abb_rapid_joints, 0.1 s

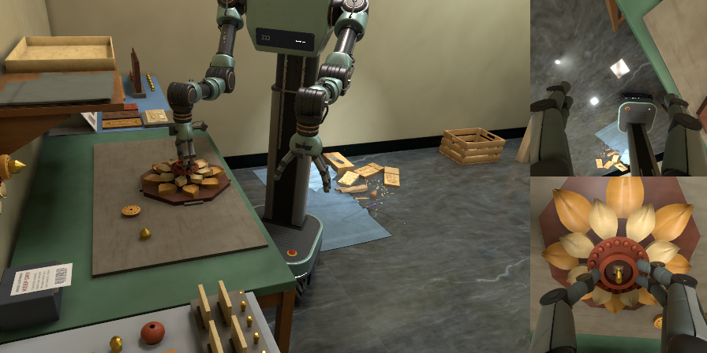R joints 29 -6 72 -5 -101 -46, 571 -192 94, 0 0 -100, 67 75 0, 48, tips 0 -33 146, 12 32 147, -12 31 147. L joints 50 0 48 0 -98 90, 656 237 160, 0 0 -100, 0 -100 0, 126, tips 0 75 145, 12 -74 147, -12 -74 147. Torso joints 773. Base. Camera 1688 456 720, -84 -27 -47, -33 94 5
T_ROB_R: MoveAbsJ [29.3,-5.9,71.8,-5.4,-101.0,-46.4], vmax, fine, tool0;
T_ROB_R: g_MoveTo 47.7;
T_ROB_R: Set_thumb [0.0,-33.4,145.6];
T_ROB_R: Set_index [11.5,31.9,146.5];
T_ROB_R: Set_middle [-11.5,30.9,146.7];
T_ROB_L: MoveAbsJ [50.4,-0.1,47.9,-0.1,-98.3,90.1], vmax, fine, tool0;
T_ROB_L: g_MoveTo 126.1;
T_ROB_L: Set_thumb [0.0,75.1,145.4];
T_ROB_L: Set_index [11.5,-74.1,146.5];
T_ROB_L: Set_middle [-11.5,-74.1,146.5];
Set_torso [772.5];
Set_base [0.0,0.0,0.0];

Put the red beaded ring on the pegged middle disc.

T_ROB_R: MoveAbsJ [29.3,-5.8,70.8,-5.3,-99.9,-46.8], vmax, fine, tool0;
T_ROB_R: g_MoveTo 32.7;
T_ROB_R: Set_thumb [0.0,-20.2,142.8];
T_ROB_R: Set_index [11.5,22.2,144.5];
T_ROB_R: Set_middle [-11.5,20.6,144.5];
Set_base [0.3,0.1,0.0];
